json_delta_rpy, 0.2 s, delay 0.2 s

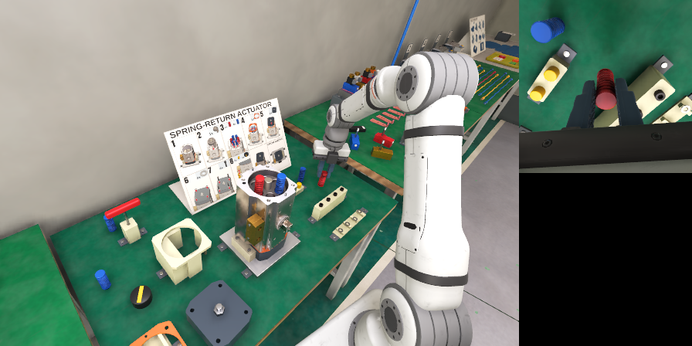R 537 -245 833, -1 0 -100, -58 -82 0, 21. Base. Camera 59 390 1451, 61 -46 -65, -54 -84 8

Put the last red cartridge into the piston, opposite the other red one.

{"arm": {"position": {"x": -7.6, "y": 31.6, "z": 34.7}, "grip": 0.10}}
